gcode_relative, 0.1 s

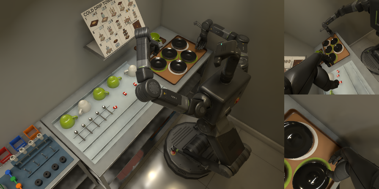R 497 -449 62, -10 67 -74, 11 -73 -67, 22, tips 15 29 124, 22 64 126, 4 68 126, -12 65 122, -28 67 110. L 428 180 410, -2 12 -99, -20 97 12, 51, tips 15 -14 124, 24 -80 125, 6 -80 125, -10 -40 66, -22 -39 60. Base. Camera -205 837 1284, 43 -39 -81, -67 -74 0

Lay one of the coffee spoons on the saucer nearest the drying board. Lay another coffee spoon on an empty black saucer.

T1 G91 G1 X-0.1 Y-2.0 Z19.2 A0.5 B0.1 C-0.1 S21.2
